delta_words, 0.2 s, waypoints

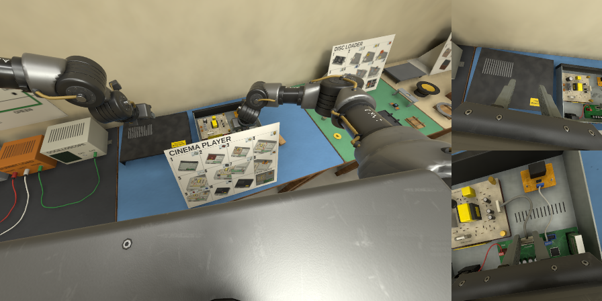R 73 647 485, -9 94 33, 96 0 27, 25. L -323 466 409, -9 82 57, 99 0 16, 46. Base. Camera 701, 0 88 48, 100 0 0

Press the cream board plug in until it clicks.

R left 2 down 1 near 9 tipaway 0 close 25 L right 1 tipaway 0 B500500500
